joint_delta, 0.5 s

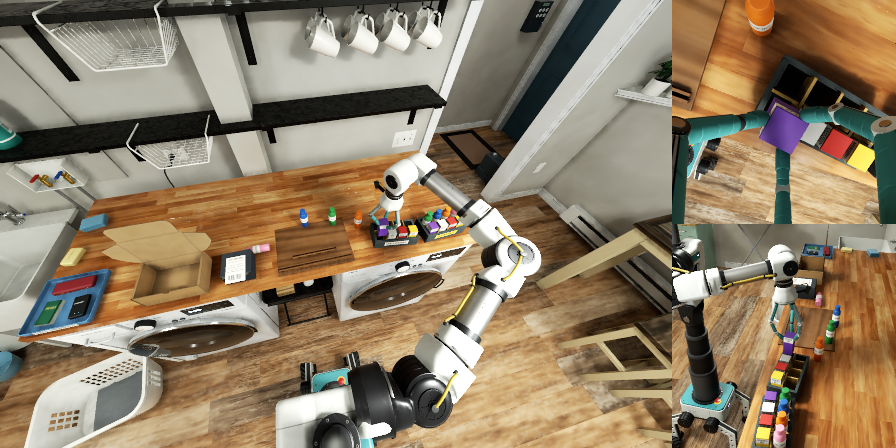R joints 121 55 -109 85 -80 92 -57, 576 -317 1186, 13 -4 -99, -8 -100 3, 35, tips 0 -23 198, 22 11 198, -22 11 199. Torso joints 419. Camera 58 -23 1936, 59 -10 -80, -18 -98 0

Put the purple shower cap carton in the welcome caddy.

R462519473542473431523485t500507498i485494496m515495496 T499
